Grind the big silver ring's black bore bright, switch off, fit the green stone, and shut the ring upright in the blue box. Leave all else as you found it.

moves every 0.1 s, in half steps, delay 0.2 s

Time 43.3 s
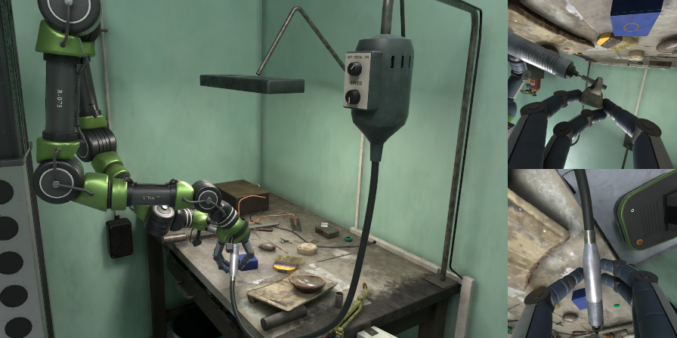C514 R482640521500598521400500499018t500482645i512518646m488517645e384566484 L484625553598518493505506600007t500519645i512477645m488513639e370566582

L491516505
L488512503
L486510503
L482506501
L480502500
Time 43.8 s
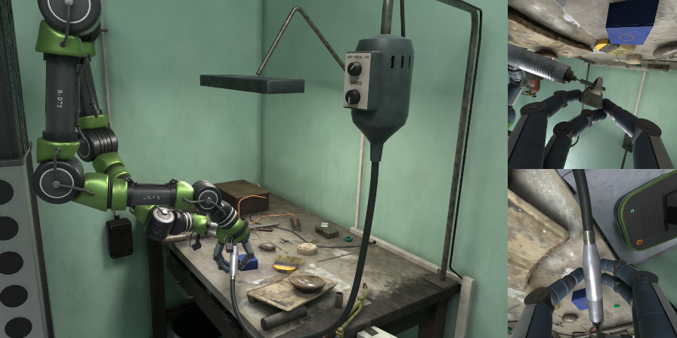C514 R482640521500598521400500499018t500482645i512517646m488518646e384566484 L483628554598518494505507600007t500519645i512477645m488513639e371566581

L478498500
L478496500
L480494500
L483492499
L487492499
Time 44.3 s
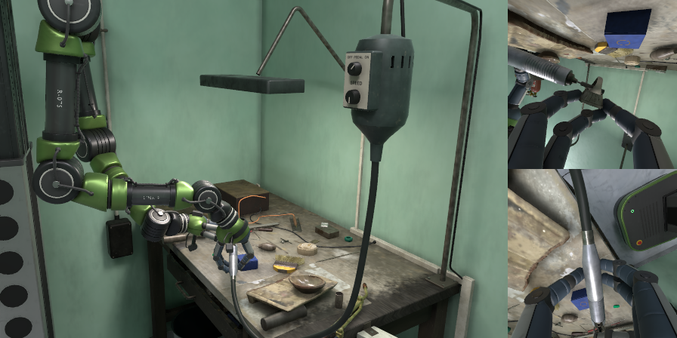C514 R482640521500598521400500499018t500482645i512517646m488518646e384566484 L479629553598518494505506600007t500519645i512477645m488513639e368567583

Lt500475489i500534483
hold
hold
L494494499
L492488499
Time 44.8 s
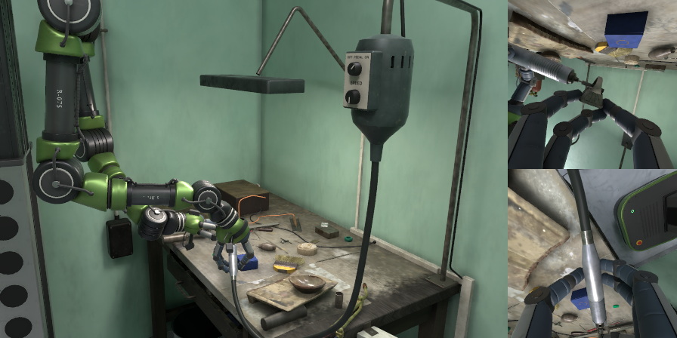C514 R482640521500598521400500498018t500482645i512517646m488518646e384566484 L478628553598518494505506600007t500519645i512477645m488513639e367567584

L491484496
L493480495
L498480495
L502480496
L505482498
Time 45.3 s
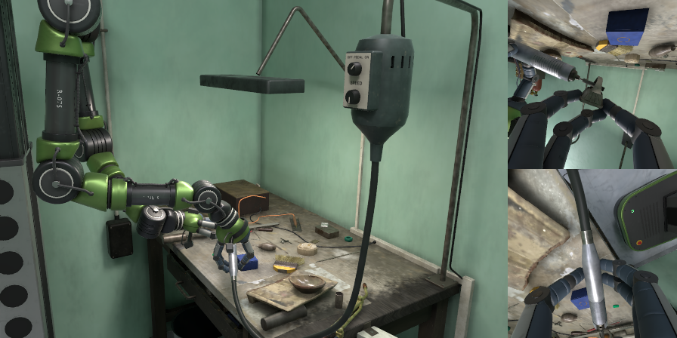C514 R482640521500598521400500498018t500482645i512517646m488518646e383566484 L477626553598518494505506600007t500519645i512477645m488513639e366567585

L510484498
L512486498
L514488497
L513492499
L515496500
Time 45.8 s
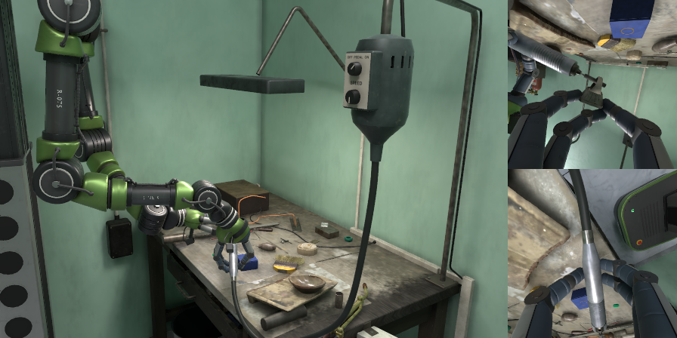C514 R482640521500598521400500498018t500482645i512517646m488518645e383566484 L479623552598518494505506600007t500519645i512477645m488513639e366567585

L517500501
L516504503
L514508504
L512512503
L507514503
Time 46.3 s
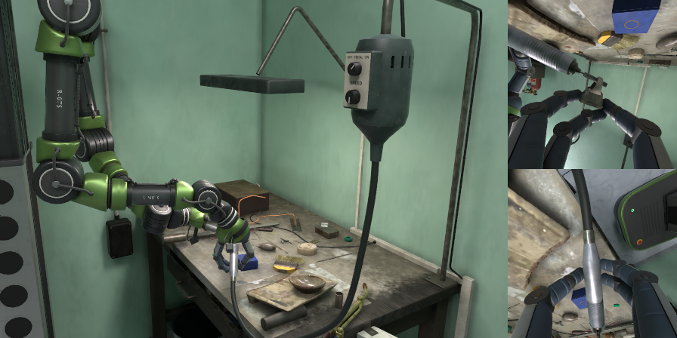C514 R482640521500598521400500499018t500482645i512517646m488517645e384566484 L482623552598518494505506600007t500519645i512477645m488513639e368567583

L505514504
L502516505
L498518506
L493518506
L490516504
